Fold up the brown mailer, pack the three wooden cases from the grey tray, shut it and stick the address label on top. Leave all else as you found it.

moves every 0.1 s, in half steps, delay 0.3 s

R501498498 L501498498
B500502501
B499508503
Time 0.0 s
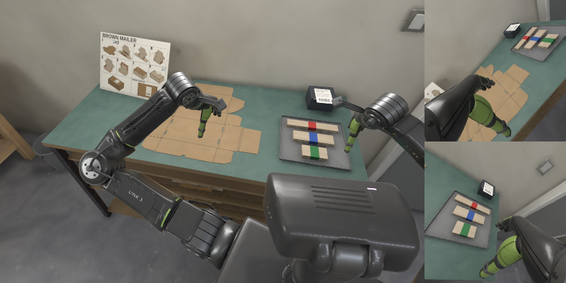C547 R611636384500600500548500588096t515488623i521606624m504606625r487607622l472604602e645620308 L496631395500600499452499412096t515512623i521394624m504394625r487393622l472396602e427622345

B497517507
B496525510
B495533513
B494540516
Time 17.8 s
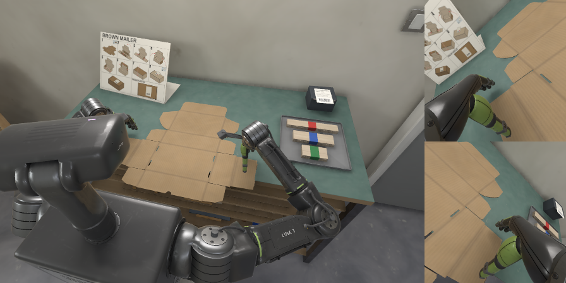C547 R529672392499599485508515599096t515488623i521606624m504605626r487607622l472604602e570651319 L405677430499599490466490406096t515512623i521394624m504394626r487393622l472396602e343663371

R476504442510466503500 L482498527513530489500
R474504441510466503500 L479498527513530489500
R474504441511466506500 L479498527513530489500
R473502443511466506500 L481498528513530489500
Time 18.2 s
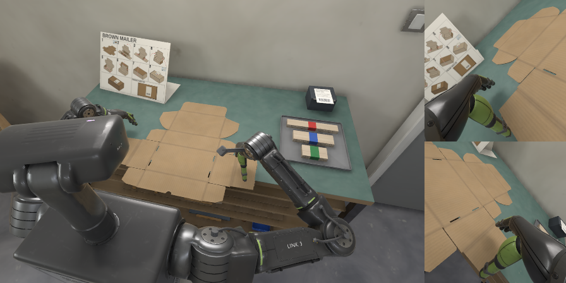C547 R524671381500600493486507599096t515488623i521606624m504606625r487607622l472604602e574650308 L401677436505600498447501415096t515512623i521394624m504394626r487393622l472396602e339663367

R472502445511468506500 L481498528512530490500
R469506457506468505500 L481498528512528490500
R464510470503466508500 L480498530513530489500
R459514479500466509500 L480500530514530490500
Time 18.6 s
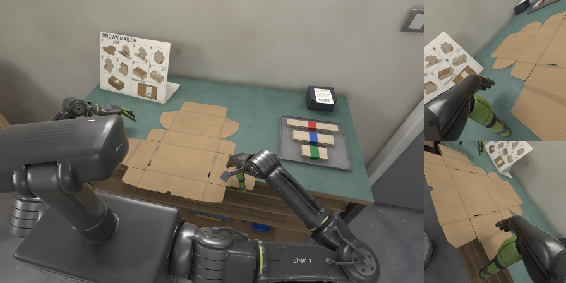C547 R518672368498600502458497591096t515488623i521606624m504606625r487607622l472604602e577640288 L397677443515599506428515432096t515512623i521394624m504394626r487393622l472396602e338664365

R456516481497466510500 L480502530514530491500
R451518481499464511500 L480502530512530490500
R448520482502466510500 L482498527512528490500
R445520485502466510500 L490498515507516495500
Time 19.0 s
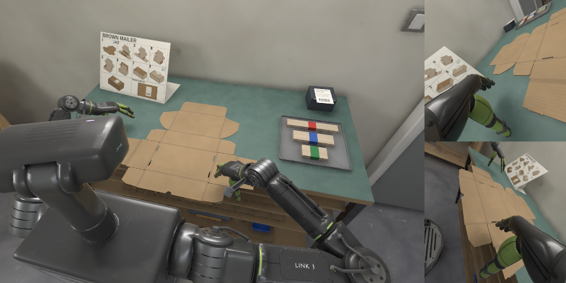C547 R510675362492600502439494579096t515488623i521606624m504606625r487607622l472604602e577639285 L393677449525596511418527450096t515512623i521394624m504394626r487393622l472396602e340665367

R447518486503468508500 L497498505503506499500
R467510490502480505500
hold
hold
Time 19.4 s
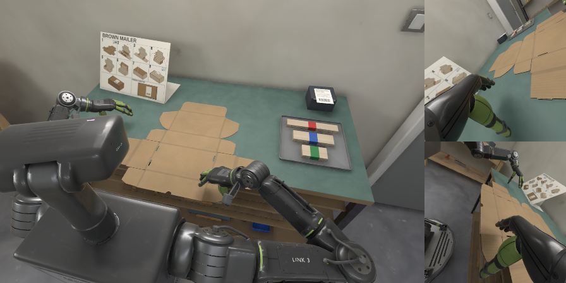C547 R498680359485599500421488560096t515488623i521606624m504606625r487607622l472604602e576647291 L391677454532594512413534466096t515512623i521394624m504394626r487393622l472396602e345664372

hold
L499498497
hold
R503500499
L501498498
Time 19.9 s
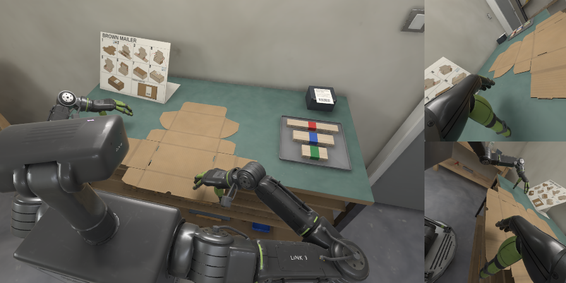C547 R495681358484599499418487555096t515488623i521606624m504606625r487607622l472604602e575650294 L391677454532594512412534466096t515512623i521394624m504394626r487393622l472396602e346664372

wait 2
Lt505497501i500498499
Lt533476502i501491496m500491499r500497499
Lt557446489i503474485m500481495r499488496l498496497
Lt554420469i505465476m501467487r497475488l494493495
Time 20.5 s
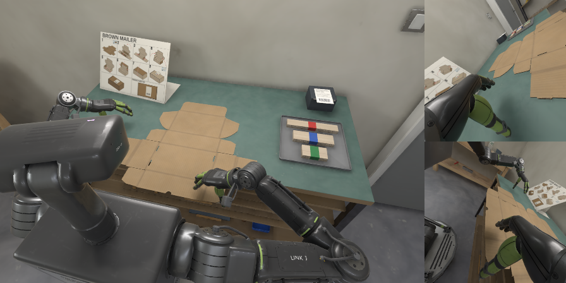C547 R495681358484599499418487555096t515488623i521606624m504606625r487607622l472604602e576650293 L391677454532594512412534466096t515512623i521394624m504394626r487393622l472396602e345664372

Lt517411453i505471477m501464480r496472484l491487489
Lt488433461i503484484m501476485r497480486l490484486
Lt479463477i501495494m500489490r498489491l493489489
Lt487486491i500497496m500494494r499494493l496494493
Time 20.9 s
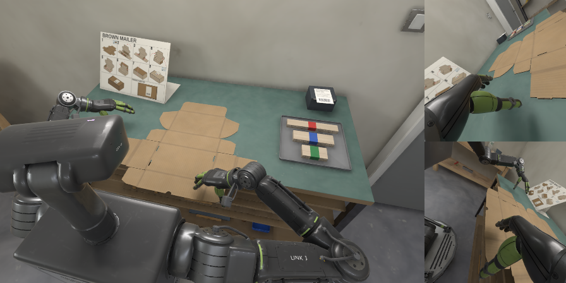C547 R495681358484599499418487555096t515488623i521606624m504606625r487607622l472604602e576650293 L391677454532594512412534466077t571465615i524372612m504374621r486381617l470394601e346664372

Lt492495498m500496496r499494493l499497496
Rt505503501i500502499m500501500 Lr499496495l500498498
Rt533524502i501509496m500508499r500503499 Ll499495494
Rt557554489i503526485m500525494r499512496l498504497 Lt499499500i501497496l499496495
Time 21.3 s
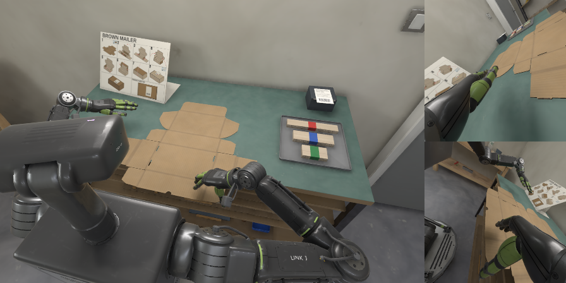C547 R495681358484599499418487555096t515488623i521606624m504606625r487607622l472604602e576650293 L391677454532594512412534466029t560399576i526360601m505349604r483359602l461382591e346664372

Rt554580469i505535476m501538484r497525488l494507495
Rt517589453i505529477m501536480r496528484l491513489
Rt488567461i503516484m501518488r497520486l490516486 Lt500500499
Rt479537477i501505494m500509491r498511491l493511489 Lt498499500
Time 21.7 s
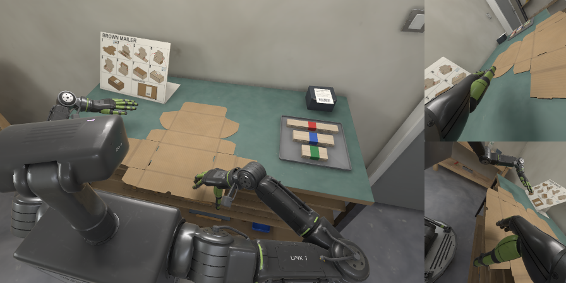C547 R495681358484599499418487555086t560521621i523621617m504623622r487614619l471605602e576650293 L391677454532594512412534466028t556397575i526360601m505347602r482355597l461379588e346664372

Rt487514492i501503496m500504495r499507493l496506493 Lt499500500
Rt492505498r499506493l499503496 Lt499499500
R491518495501498503500t495502500l499505494 L504512509501506498500t501500500
R475552487501494507500t497502499i500503496 L515536528503518495500t501500500
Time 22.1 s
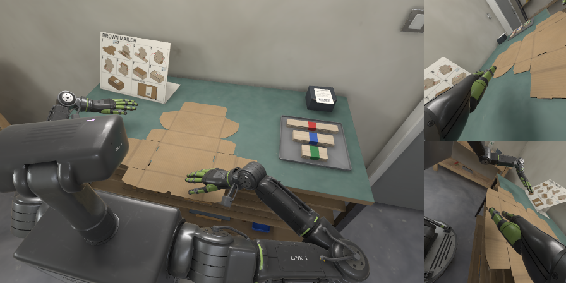C547 R495681358484599499418487555031t564599577i526641601m504649606r483639604l462618591e576650293 L391677454532594512412534466029t557397574i527359601m505347602r482355597l461379588e346664372

R473570483501496507500l499504495 L525550538505526491500t499500500
R483566489504502505500 L529552540506524492500t501500500
R494558495507508499500 L528548537509518496500t499500500
R496554498506510497500t501500500 L534550543518504505500
